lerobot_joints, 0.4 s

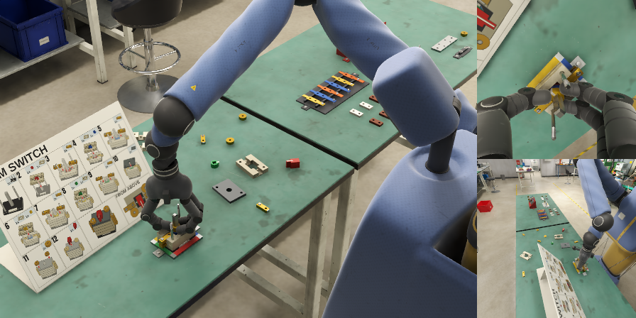R joints 123 -3 -117 105 -55 28 -27, 604 198 43, -5 -3 -100, -71 -70 6, 10, tips 0 -19 158, 15 14 160, -15 14 160. Torso joints 559. Base. Camera -404 939 1236, 57 -54 -62, -69 -72 0
{"j1.pos": 123.3, "j2.pos": -2.8, "j3.pos": -117.3, "j4.pos": 105.2, "j5.pos": -54.7, "j6.pos": 28.3, "j7.pos": -27.2, "grip.pos": 6, "thumb_x.pos": 0.0, "thumb_y.pos": -18.6, "thumb_z.pos": 158.3, "index_x.pos": 15.2, "index_y.pos": 13.5, "index_z.pos": 159.7, "middle_x.pos": -15.2, "middle_y.pos": 14.0, "middle_z.pos": 159.8, "t1.pos": 559.0, "forward.pos": 0.0, "left.pos": 0.0, "turn_left.pos": 0.0}

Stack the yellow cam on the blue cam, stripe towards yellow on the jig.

{"j1.pos": 123.3, "j2.pos": -2.8, "j3.pos": -117.3, "j4.pos": 105.2, "j5.pos": -54.7, "j6.pos": 28.3, "j7.pos": -27.1, "grip.pos": 7, "thumb_x.pos": 0.0, "thumb_y.pos": -19.6, "thumb_z.pos": 158.5, "index_x.pos": 15.2, "index_y.pos": 14.5, "index_z.pos": 159.7, "middle_x.pos": -15.2, "middle_y.pos": 15.0, "middle_z.pos": 159.8, "t1.pos": 559.0, "forward.pos": 0.0, "left.pos": 0.0, "turn_left.pos": 0.0}
